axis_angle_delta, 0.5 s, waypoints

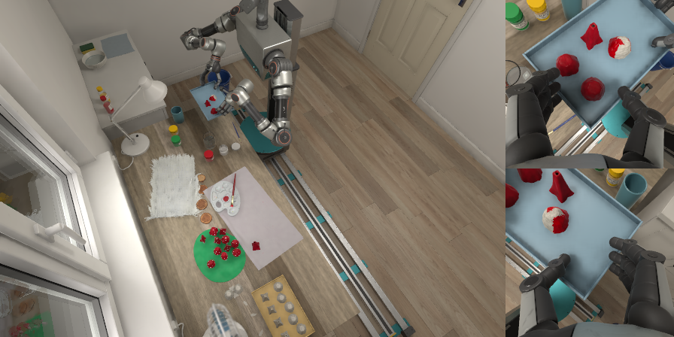R 398 -31 161, 50 35 -79, 70 -71 13, 60, tips 0 -40 145, 23 38 147, 0 38 147, -23 38 146. L 387 169 168, 41 -45 -79, -70 -72 4, 90, tips 0 54 145, 23 -52 147, 0 -53 147, -23 -53 147. Base. Camera 793 1372 1523, -23 -46 -86, -89 45 0

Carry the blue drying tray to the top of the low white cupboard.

right position: -0.1 0.4 0.0; rotation: 0.40 0.80 0.44 0.7; gripper: 6.0; thumb: 0.0 0.0 0.0; index: 0.0 0.0 0.0; middle: 0.0 0.1 0.0; ring: 0.0 -2.3 -0.4
left position: 0.0 -0.5 0.1; rotation: -0.61 -0.14 -0.78 1.2; gripper: 8.9; thumb: 0.0 0.0 0.1; index: 0.0 0.0 0.0; middle: 0.0 0.1 0.0; ring: 0.0 2.1 0.0
base: 0.5 -15.0 -0.1
